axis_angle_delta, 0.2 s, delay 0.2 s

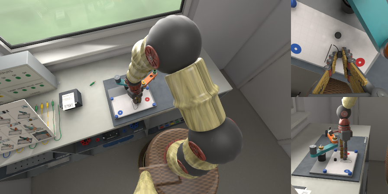R 419 205 43, 0 0 -100, 62 -79 0, 16. Camera 38 188 875, 44 -5 -90, -10 -99 0

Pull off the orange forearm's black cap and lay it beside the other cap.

position: 0.0 0.0 -0.1; rotation: -0.04 -0.99 -0.16 0.1; gripper: 3.0
